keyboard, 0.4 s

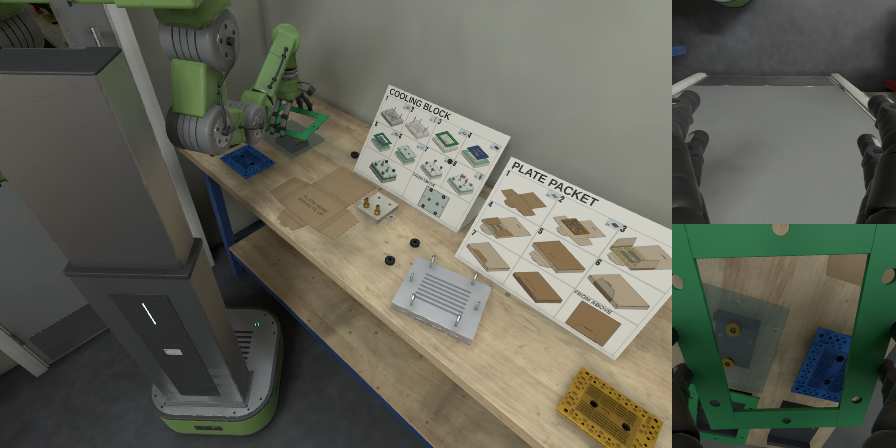R -141 663 1124, 0 100 0, -46 0 -89, 126, tips 19 -85 140, 18 86 139, -18 86 139, -18 -85 139. L -938 767 836, 0 100 0, -73 0 -68, 126, tips 18 74 147, 18 -74 147, -18 -74 147, -18 74 147. Base. Camera 832, 0 71 70, 100 0 0

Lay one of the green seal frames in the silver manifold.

R> d18 r6 s7 q1
